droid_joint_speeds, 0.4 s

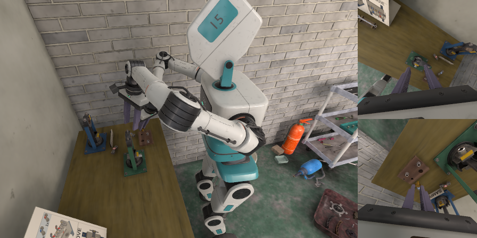R joints 107 33 -112 119 -109 86 -46, 470 -182 960, 39 -26 -88, 71 69 11, 17. L joints 128 15 -104 88 -66 83 115, 480 24 1149, 24 -2 -97, 70 -69 19, 45. Torso joints 383. Base. Camera 329 669 1648, -8 -79 -61, -99 11 -2

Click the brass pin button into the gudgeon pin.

[0.06, -0.12, 0.21, -0.26, 0.55, 0.05, 0.39, 1.00, 0.02, 0.27, 0.07, 0.35, -0.13, -0.16, -0.57, 0.65, -0.002, 0.000, 0.000, 0.000]
